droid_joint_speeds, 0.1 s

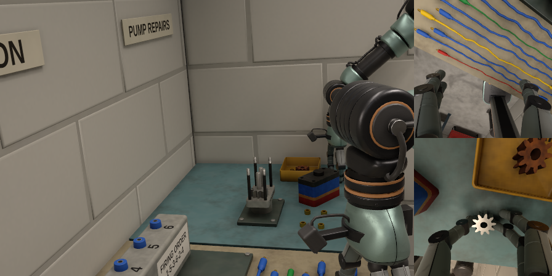R joints -31 53 75 62 -50 87, 213 -583 18, 0 0 -100, -23 -97 0, 36, tips 0 -23 147, 12 36 147, -12 24 146. L joints 24 0 77 0 -101 90, 545 237 163, 0 0 -100, 0 -100 0, 126, tips 0 75 145, 12 -74 147, -12 -74 147. Torso joints 897. Base. Camera 789 687 521, -15 -95 -26, -98 18 -8

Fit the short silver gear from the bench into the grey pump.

[-0.28, 0.28, 0.30, 0.17, 0.07, 0.24, 0.83, 0.000, 0.000, 0.000, 0.000, 0.000, 0.000, 0.000, 0.000, 0.000, 0.00, 0.00, 0.00, 0.01, 0.00, 0.00, 0.00, 0.000, 0.000, 0.000, 0.000, 0.000, 0.000, 0.000, 0.000, 0.000, 0.001, 0.000, 0.000, 0.00]
